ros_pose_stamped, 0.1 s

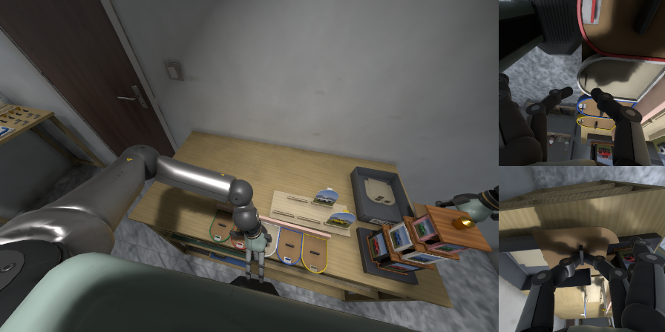R 516 -626 133, 2 25 -97, -100 9 1, 0, tips 0 -10 144, 23 78 145, 0 8 146, -23 84 143. L 297 -7 54, -11 -29 -95, 99 -12 -8, 27, tips 0 23 145, 23 -102 129, 0 -22 147, -23 -102 129. Base. Head 11 50. Camera 131 12 745, 63 13 -77, 19 -98 0
right_pose: {position: {x: 0.5161, y: -0.6260, z: 0.1327}, orientation: {x: -0.669, y: 0.733, z: 0.086, w: 0.089}}
right_gripper: {position: 0.0000}
right_thumb: {thumb_x: 0.0000, thumb_y: -0.0097, thumb_z: 0.1443}
right_index: {index_x: 0.0230, index_y: 0.0779, index_z: 0.1451}
right_middle: {middle_x: 0.0000, middle_y: 0.0080, middle_z: 0.1462}
right_ring: {ring_x: -0.0230, ring_y: 0.0840, ring_z: 0.1431}
left_pose: {position: {x: 0.2971, y: -0.0067, z: 0.0538}, orientation: {x: 0.733, y: 0.661, z: -0.142, w: 0.073}}
left_gripper: {position: 0.0274}
left_thumb: {thumb_x: 0.0000, thumb_y: 0.0234, thumb_z: 0.1451}
left_index: {index_x: 0.0230, index_y: -0.1024, index_z: 0.1288}
left_middle: {middle_x: 0.0000, middle_y: -0.0217, middle_z: 0.1467}
left_ring: {ring_x: -0.0230, ring_y: -0.1025, ring_z: 0.1292}
base: {forward: 0.0000, left: 0.0000, turn_left: 0.000}
head: {pan: 0.196, tilt: 0.872}

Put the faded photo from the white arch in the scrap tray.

right_pose: {position: {x: 0.5162, y: -0.6259, z: 0.1329}, orientation: {x: -0.669, y: 0.733, z: 0.086, w: 0.090}}
right_gripper: {position: 0.0001}
right_thumb: {thumb_x: 0.0000, thumb_y: 0.0043, thumb_z: 0.1373}
right_index: {index_x: 0.0230, index_y: 0.0769, index_z: 0.1451}
right_middle: {middle_x: 0.0000, middle_y: -0.0150, middle_z: 0.1332}
right_ring: {ring_x: -0.0230, ring_y: 0.0878, ring_z: 0.1409}
left_pose: {position: {x: 0.2998, y: -0.0062, z: 0.0402}, orientation: {x: 0.733, y: 0.661, z: -0.142, w: 0.074}}
left_gripper: {position: 0.0185}
left_thumb: {thumb_x: 0.0000, thumb_y: 0.0184, thumb_z: 0.1451}
left_index: {index_x: 0.0230, index_y: -0.1025, index_z: 0.1287}
left_middle: {middle_x: 0.0000, middle_y: -0.0167, middle_z: 0.1467}
left_ring: {ring_x: -0.0230, ring_y: -0.1024, ring_z: 0.1293}
base: {forward: 0.0000, left: 0.0001, turn_left: 0.000}
